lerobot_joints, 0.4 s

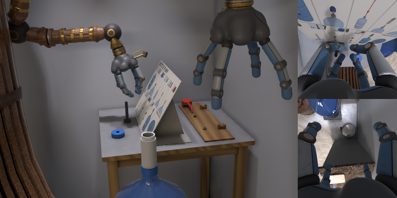R joints -29 63 60 50 -45 -91 5, 880 -113 384, 4 8 -100, 95 -31 1, 195, tips 0 -110 179, 109 0 179, 0 109 179, -109 0 179. L joints -4 -30 28 119 18 -75 152, 370 429 163, 31 2 -95, 94 -14 30, 30, tips 0 25 179, 25 0 179, 0 -25 179, -25 0 179. Torso joints 643. Base. Camera 946 -871 605, -34 88 -32, 94 35 -3
{"right_j1.pos": -28.7, "right_j2.pos": 62.9, "right_j3.pos": 60.1, "right_j4.pos": 49.8, "right_j5.pos": -45.5, "right_j6.pos": -91.4, "right_j7.pos": 5.3, "right_grip.pos": 100, "right_thumb_x.pos": 0.0, "right_thumb_y.pos": -109.6, "right_thumb_z.pos": 178.9, "right_index_x.pos": 109.4, "right_index_y.pos": 0.0, "right_index_z.pos": 179.0, "right_middle_x.pos": 0.0, "right_middle_y.pos": 109.4, "right_middle_z.pos": 179.0, "right_ring_x.pos": -109.4, "right_ring_y.pos": 0.0, "right_ring_z.pos": 179.0, "left_j1.pos": -4.0, "left_j2.pos": -29.5, "left_j3.pos": 27.6, "left_j4.pos": 119.5, "left_j5.pos": 18.2, "left_j6.pos": -75.4, "left_j7.pos": 152.0, "left_grip.pos": 15, "left_thumb_x.pos": 0.0, "left_thumb_y.pos": 24.7, "left_thumb_z.pos": 178.9, "left_index_x.pos": 25.0, "left_index_y.pos": 0.3, "left_index_z.pos": 178.5, "left_middle_x.pos": 0.0, "left_middle_y.pos": -24.6, "left_middle_z.pos": 178.8, "left_ring_x.pos": -24.6, "left_ring_y.pos": 0.4, "left_ring_z.pos": 179.2, "t1.pos": 643.4, "forward.pos": 0.0, "left.pos": 0.0, "turn_left.pos": 0.0}

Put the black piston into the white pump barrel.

{"right_j1.pos": -28.9, "right_j2.pos": 62.8, "right_j3.pos": 60.1, "right_j4.pos": 50.3, "right_j5.pos": -45.4, "right_j6.pos": -91.6, "right_j7.pos": 5.1, "right_grip.pos": 100, "right_thumb_x.pos": 0.0, "right_thumb_y.pos": -109.6, "right_thumb_z.pos": 178.9, "right_index_x.pos": 109.4, "right_index_y.pos": 0.0, "right_index_z.pos": 179.0, "right_middle_x.pos": 0.0, "right_middle_y.pos": 109.4, "right_middle_z.pos": 179.0, "right_ring_x.pos": -109.4, "right_ring_y.pos": 0.0, "right_ring_z.pos": 179.0, "left_j1.pos": -5.0, "left_j2.pos": -23.4, "left_j3.pos": 31.0, "left_j4.pos": 113.7, "left_j5.pos": 12.2, "left_j6.pos": -92.4, "left_j7.pos": 156.5, "left_grip.pos": 15, "left_thumb_x.pos": 0.0, "left_thumb_y.pos": 24.8, "left_thumb_z.pos": 178.4, "left_index_x.pos": 24.8, "left_index_y.pos": 0.3, "left_index_z.pos": 179.0, "left_middle_x.pos": 0.0, "left_middle_y.pos": -24.7, "left_middle_z.pos": 179.0, "left_ring_x.pos": -25.0, "left_ring_y.pos": 0.4, "left_ring_z.pos": 179.4, "t1.pos": 643.2, "forward.pos": -0.1, "left.pos": 0.1, "turn_left.pos": 0.0}
